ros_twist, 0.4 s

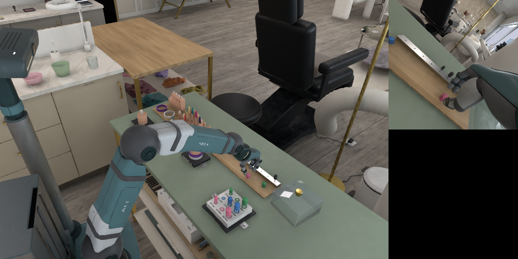R 634 189 53, 4 1 -100, 96 29 4, 22, tips 15 28 124, 24 65 125, 6 66 125. Camera 160 -538 870, 26 76 -59, 94 -33 -1

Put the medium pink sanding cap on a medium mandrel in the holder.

twist: {linear: {x: -0.003, y: 0.000, z: -0.045}, angular: {x: 0.00, y: 0.00, z: 0.00}}
gripper: {position: 0.022}
thumb: {thumb_x: 0.000, thumb_y: 0.000, thumb_z: 0.000}
index: {index_x: 0.000, index_y: 0.000, index_z: 0.000}
middle: {middle_x: 0.000, middle_y: 0.000, middle_z: 0.000}
